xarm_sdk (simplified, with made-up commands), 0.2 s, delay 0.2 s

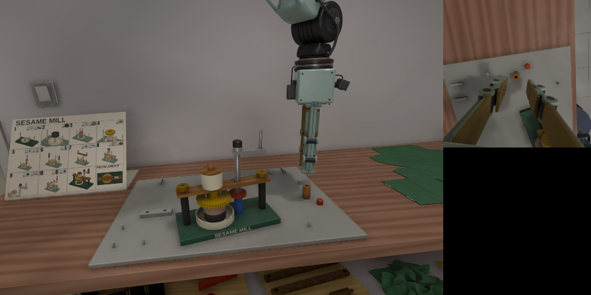R 465 -826 126, -1 2 -100, -96 29 1, 45. Base. Camera -128 -547 372, 95 -7 -30, -10 -99 -6
arm.set_servo_cartesian([465.2, -826.0, 126.0, 179.3, 0.9, -107.0])
arm.set_gripper_position(217)
base.move(0.0, 0.0, 0.0)

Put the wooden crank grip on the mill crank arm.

arm.set_servo_cartesian([466.6, -830.4, 94.9, 180.0, 0.1, -109.4])
base.move(0.0, 0.1, 0.0)
